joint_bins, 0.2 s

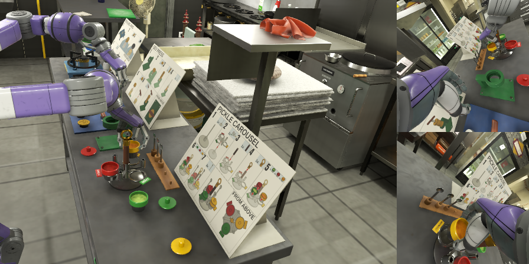R joints 123 21 -111 102 -118 96 -75, 521 -100 112, -9 -24 -97, 89 -46 4, 52, tips 15 13 125, 23 80 125, 6 80 125, -10 43 56. L joints 127 62 -99 97 107 -55 -16, 538 222 202, 0 0 -100, -66 75 -1, 33, tips 15 -23 124, 24 -70 125, 6 -70 125, -10 -40 66. Torso joints 454. Base. Camera 250 -1068 748, 42 77 -49, 90 -42 11

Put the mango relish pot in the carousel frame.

127 127 127 128 127 128 129 97 128 128 128 128 128 128 128 128 128 128 128 128 128 128 128 128 128 128 128 87 128 128 128 128 128 128 128 128 128 128 128 128 128 128 128 128
